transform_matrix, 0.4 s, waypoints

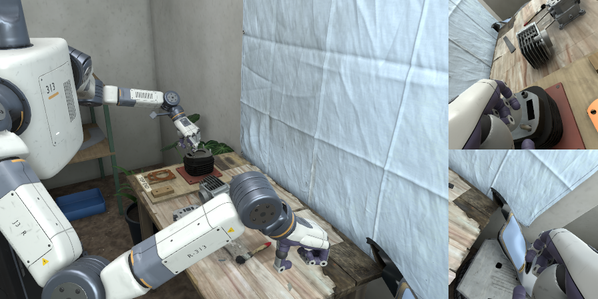R 648 -255 253, 4 1 -100, 92 40 5, 22, tips 16 21 107, 17 73 108, 6 44 74, -10 40 66, -22 39 60. L 358 575 110, 10 0 -99, -67 74 -7, 29, tips 16 -17 107, 16 -77 107, 7 -43 74, -10 -40 66, -21 -39 59. Base. Camera 499 -807 764, 0 91 -42, 100 -1 0
right matrix: -0.401 0.915 0.044 0.648 0.916 0.401 0.013 -0.255 -0.006 0.046 -0.999 0.253; gripper: 0.022; thumb: 0.016 0.021 0.107; index: 0.017 0.073 0.108; middle: 0.006 0.044 0.074; ring: -0.010 0.040 0.066; little: -0.022 0.039 0.060
left matrix: -0.732 -0.674 0.101 0.358 -0.677 0.736 0.000 0.575 -0.074 -0.068 -0.995 0.110; gripper: 0.029; thumb: 0.016 -0.017 0.107; index: 0.016 -0.077 0.107; middle: 0.007 -0.043 0.074; ring: -0.010 -0.040 0.066; little: -0.021 -0.039 0.059
base: 0.000 0.000 0.000

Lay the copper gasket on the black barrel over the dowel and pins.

right matrix: -0.393 0.919 0.041 0.648 0.920 0.392 0.016 -0.255 -0.001 0.044 -0.999 0.252; gripper: 0.023; index: 0.017 0.072 0.108; little: -0.021 0.039 0.059
left matrix: -0.732 -0.674 0.101 0.352 -0.677 0.736 0.000 0.572 -0.074 -0.069 -0.995 0.127; thumb: 0.015 -0.017 0.107; index: 0.016 -0.078 0.107; middle: 0.007 -0.043 0.073; ring: -0.010 -0.040 0.065; little: -0.021 -0.039 0.058
